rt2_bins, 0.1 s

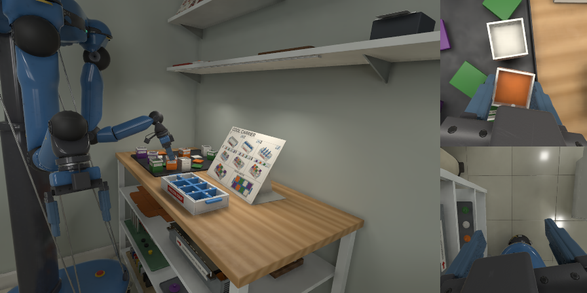R 309 -488 925, 20 -24 -95, -76 -65 0, 94. L 423 289 887, 36 8 -93, 22 -98 0, 56. Base. Camera 563 -1026 1232, 9 97 -20, 99 -8 6

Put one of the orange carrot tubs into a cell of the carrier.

0 128 128 128 128 128 128 0 130 122 143 128 128 128 131 128 128 128
